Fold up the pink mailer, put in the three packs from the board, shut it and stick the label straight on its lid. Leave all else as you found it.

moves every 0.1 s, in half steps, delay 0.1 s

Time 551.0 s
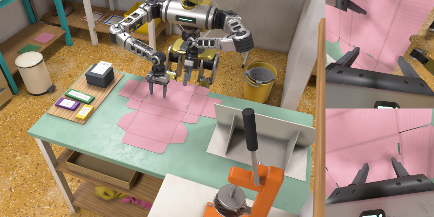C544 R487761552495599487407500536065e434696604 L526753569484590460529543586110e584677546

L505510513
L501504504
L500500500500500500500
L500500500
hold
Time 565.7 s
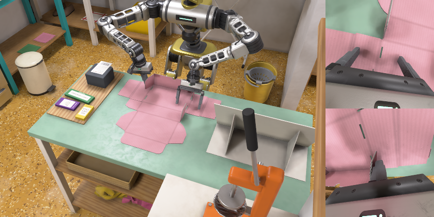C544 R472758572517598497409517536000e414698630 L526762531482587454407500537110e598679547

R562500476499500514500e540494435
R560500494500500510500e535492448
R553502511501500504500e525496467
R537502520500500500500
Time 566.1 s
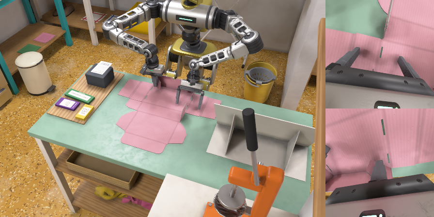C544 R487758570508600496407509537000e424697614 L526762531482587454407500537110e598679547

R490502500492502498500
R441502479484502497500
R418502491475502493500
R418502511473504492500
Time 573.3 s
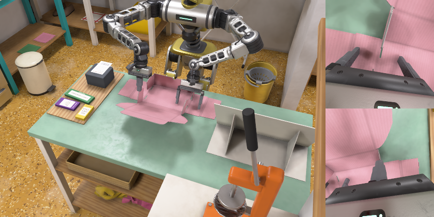C544 R465741543490595472407501537000e424686614 L526762532481587454407500538110e598679547

R518530543
R512532531
R506532520
R502530511
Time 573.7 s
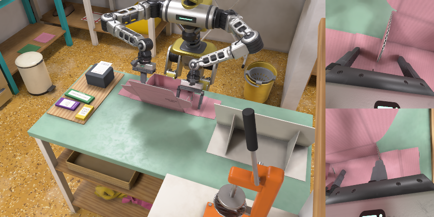C544 R468743551490596472407501537000e423686616 L526762532481587454407500538110e598679547

hold
hold
hold
R499514496502502500500
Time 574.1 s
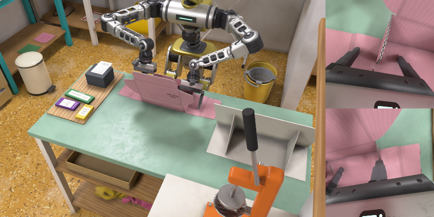C544 R469744553490596473407501537000e422687616 L526762532481587454407500538110e598679547

R502510500
R505512505
R506514511
R507516514
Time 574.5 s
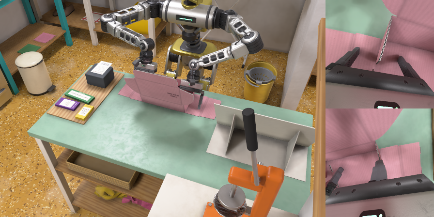C544 R470745554490596474407500537000e422687616 L526762532481587454407500538110e598679547

R506516511
R503514505
R500510500
hold
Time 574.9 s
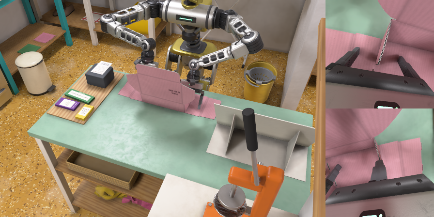C544 R471746557490596474407500537000e422688617 L526762532481587454407500538110e598679547

hold
R503516505487500505500
R506522511475500511500
R504520509482500508500
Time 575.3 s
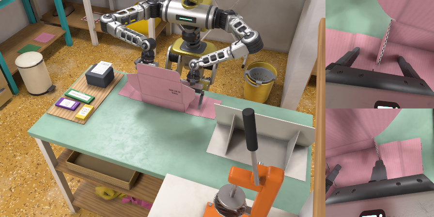C544 R472747558488594470407500537000e421688618 L526762532481587454407500538110e598679547

hold
hold
R497508495500500500500
hold
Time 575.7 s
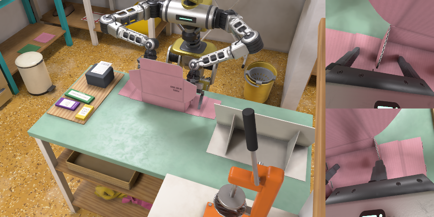C544 R472749559485591461407500537000e420690619 L526762532481587454407500538110e598679547

hold
hold
R499506494 L500516500
L500500502500500498460
L500498502500500500460
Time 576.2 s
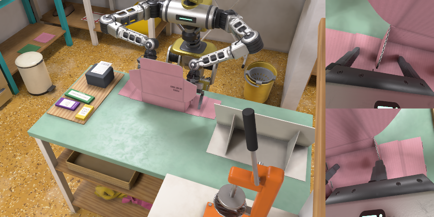C544 R472749559485591461407500538000e420690619 L526762532482587455407500537110e598679547

L500498500500500500460
L498500500500500500460
R498506498 L498500498498500500460
L500500500498500500470
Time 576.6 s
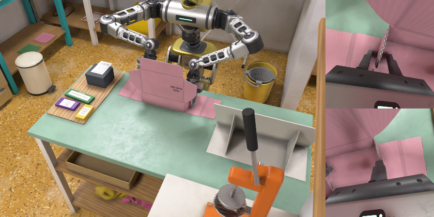C544 R472749559485591461407500538000e420690619 L526762532482588455407500538030e598679547

L500502500
hold
L500504500
L500514500e494502499
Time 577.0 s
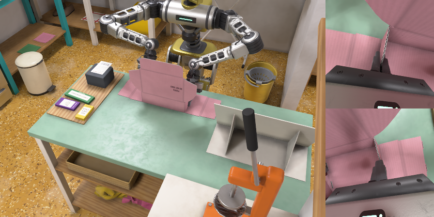C544 R472749559485591461407500538000e420690619 L526762532482587454407500538002e598679547

R494502499e498494502 L500526500e488510498
R466482505e482482529 L500528500
R432462510e465476558
R407470515e456486581
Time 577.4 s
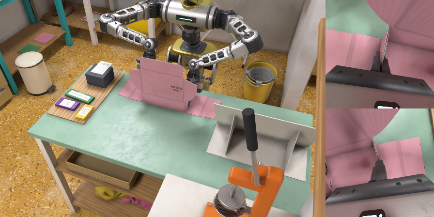C544 R467746560484591461407500537000e416687625 L526762532481587453407500537002e597679547

R396488517500500500500e459498589
R390500516498500502500e467502591
R392506516e473500588
R399524516
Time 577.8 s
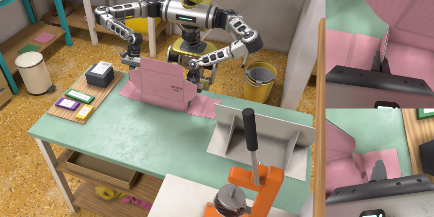C544 R445743564484590460407500537000e409686644 L526762532481587453407500537002e598679547

R409544514500502502500
R438576512
R466592505
R485576501
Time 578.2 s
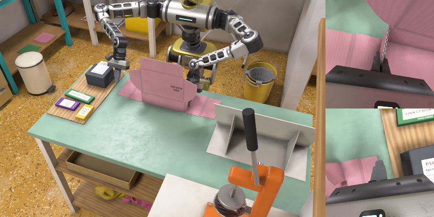C544 R429755567483590460407500538000e407692652 L526762532481587453407500537002e597679547

R496544499
R498518498498500500500
hold
hold
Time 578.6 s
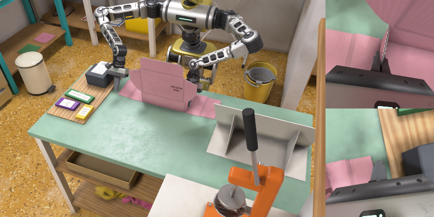C544 R428763568483590459407500538000e407694653 L526762532481587453407500537002e597679547

hold
R508508493
R515512489500498500500
R515512489
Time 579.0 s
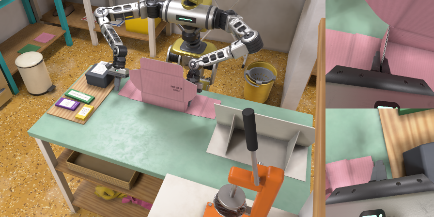C544 R429763567483590459407500538000e407694651 L526762532481587453407500537002e597679547

R515508489501498496500
R515490489495498483500
R512470490488498469500
R512456490483498464500
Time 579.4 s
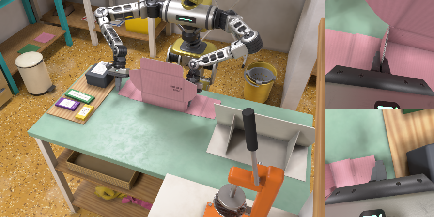C544 R430762566490590457408507537000e407694652 L526762532482587453407500537002e597679547

R519460490483500462500
R527464487484500460500
R534468483484498460500e499496522
R545474479484498460500e500496510
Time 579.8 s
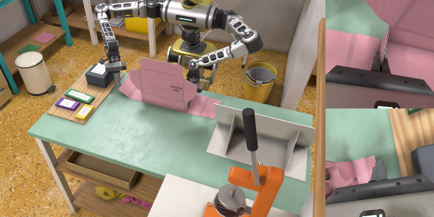C544 R434752565517582446415540534000e407692662 L526762532482587453407500537002e597679547

R552484476484500460500
R546516477487500467500
R530542484489500475500
R523552488495498485500
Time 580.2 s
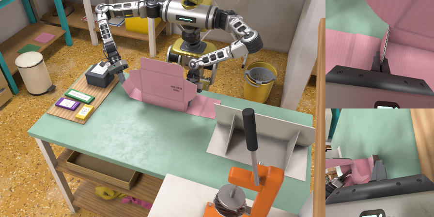C544 R442752561534571439426560530000e407694662 L526762532482587453407500537002e597679547

R525550489499498494500
R516534491
R511514494
R516488493
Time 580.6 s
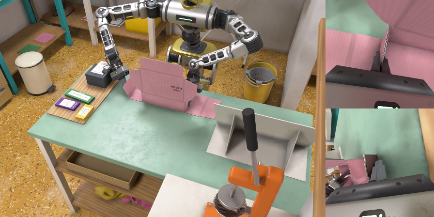C544 R445760560537569437429564529000e407697660 L526762532482587453407500537002e597679547

R523466488500498500510
R530456486500498500509
R534458485500498498522
R538466483
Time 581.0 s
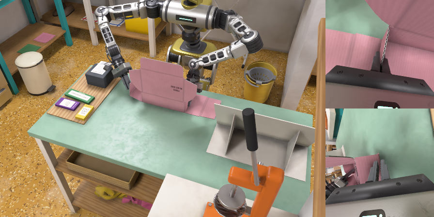C544 R450751558537568437429564528022e407695658 L526762532482587453407500537002e597679547

R541476482502500500514
R543486482
R543492480500498500506e503492466
R547500479e504494462
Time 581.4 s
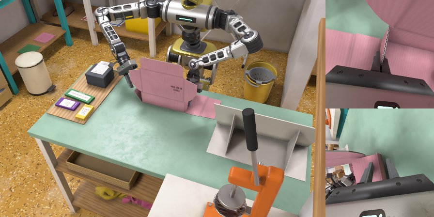C544 R459747555538568437429565528042e407694652 L526762532482587453407500537002e597679547

R552504478504500503512e507504455
R556502477508500510500e513500439
R556498475512500521523
R552506476518498541500
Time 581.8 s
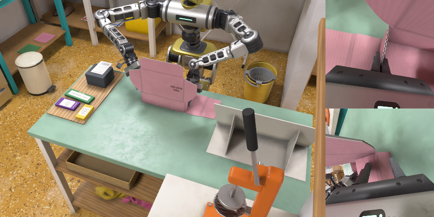C544 R468746551534571439426561530068e409694645 L526762532482587453407500537002e597679547

R537520481523500558500
R515536489524500562500
R497542495523502556487
R485540501519502545500e542484435
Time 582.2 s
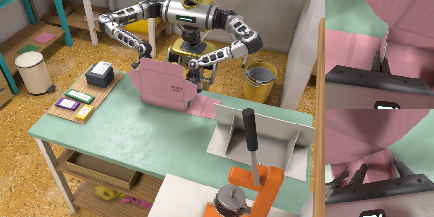C544 R475751548503587451409523535072e418690623 L526762532482587453407500537002e597679547

R483532503514500532482
R478522506508500518500
R478516506504500509481
R476510507
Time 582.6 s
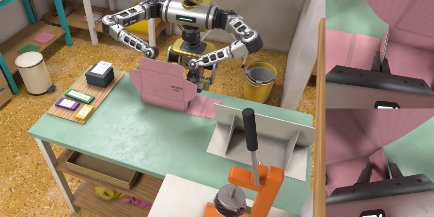C544 R471756550484590458407501537029e424688614 L526762532482587453407500537002e597679547

R480508506502500502490
R480506506502502502490
R487506503502502502490
R490504500504500503490
